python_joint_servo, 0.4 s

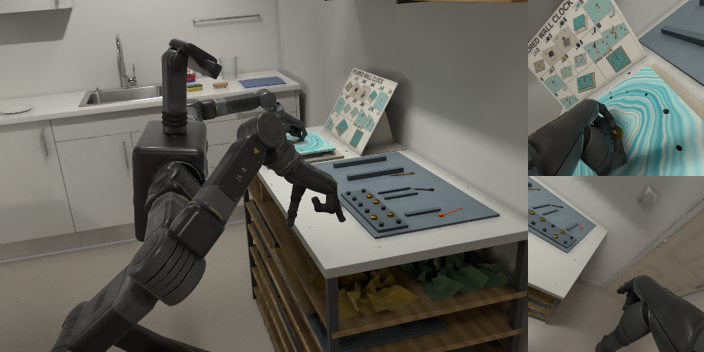R joints 129 91 -82 135 92 -92 44, 339 -337 186, 0 0 -100, 100 0 0, 65, tips 15 -9 124, 15 99 126, 7 44 74, -10 40 66, -21 39 60. L joints 99 96 -90 83 87 -55 4, 426 654 36, 0 0 -100, -96 -28 0, 10, tips 18 -29 107, 18 -63 108, 7 -45 63, -10 -42 56, -22 -42 51. Torso joints 209. Base. Camera 181 -1267 645, 5 93 -36, 99 -9 -7
right.servo_j([2.256, 1.583, -1.433, 2.355, 1.613, -1.605, 0.776])
right.gripper.move(0.065)
right.move_thumb(0.015, -0.009, 0.124)
right.move_index(0.015, 0.099, 0.126)
right.move_middle(0.007, 0.044, 0.074)
right.move_ring(-0.010, 0.040, 0.066)
right.move_little(-0.021, 0.039, 0.060)
left.servo_j([1.728, 1.674, -1.570, 1.450, 1.518, -0.957, 0.070])
left.gripper.move(0.010)
left.move_thumb(0.018, -0.029, 0.107)
left.move_index(0.018, -0.063, 0.108)
left.move_middle(0.007, -0.045, 0.063)
left.move_ring(-0.010, -0.042, 0.056)
left.move_little(-0.022, -0.042, 0.051)
torso.move(0.209)
base.move(0.000, 0.000, 0.000)

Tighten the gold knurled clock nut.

right.move_index(0.015, 0.103, 0.125)
right.move_ring(-0.010, 0.040, 0.065)
left.servo_j([1.715, 1.536, -1.561, 1.060, 2.076, -1.186, -0.952])
left.gripper.move(0.000)
left.move_thumb(0.019, -0.039, 0.102)
left.move_index(0.020, -0.052, 0.103)
left.move_ring(-0.011, -0.042, 0.056)
left.move_little(-0.021, -0.041, 0.051)
